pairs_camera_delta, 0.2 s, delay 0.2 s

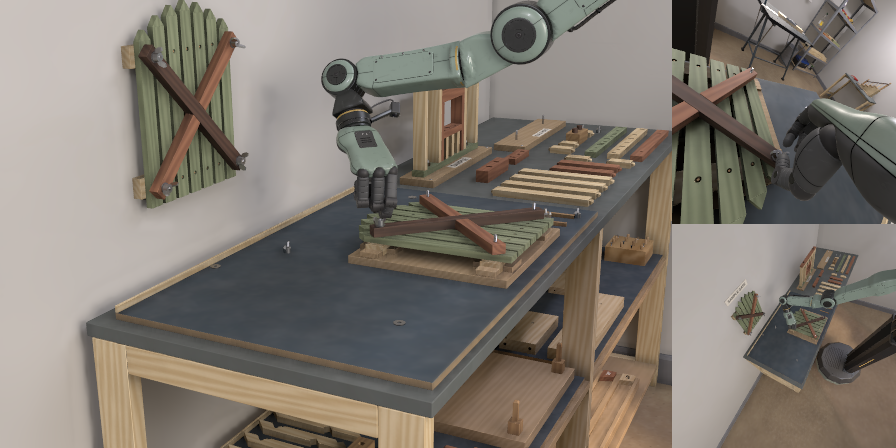R 76 -14 1695, 2 96 29, 31 27 -91, 5, tips 23 39 128, 24 74 131, 8 53 89, -13 48 79. Base. Camera 580, -2 -96 -29

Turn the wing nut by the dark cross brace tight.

position x=+1 y=+14 z=+5 rotation rx=+0.1 ry=+10.4 rz=+3.0 grip=+1 thumb thumb_x=+0 thumb_y=-1 thumb_z=+0 index index_x=+0 index_y=+0 index_z=+0 middle middle_x=+0 middle_y=+1 middle_z=+0 ring ring_x=+0 ring_y=+0 ring_z=-1 | base forward=+0 left=+0 turn_left=+0.0
